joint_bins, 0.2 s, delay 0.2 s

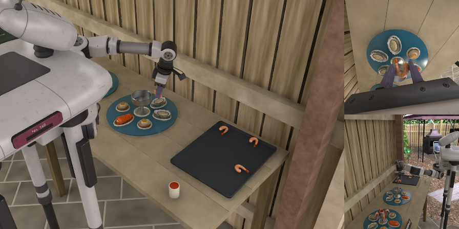R joints -53 110 88 109 77 98 9, 698 23 171, -3 23 -97, -90 -43 -7, 37. Torso joints 662. Base. Camera -340 -847 1051, 64 49 -60, 61 -79 0

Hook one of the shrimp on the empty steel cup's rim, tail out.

138 135 153 106 136 137 143 85 127 128 128 128
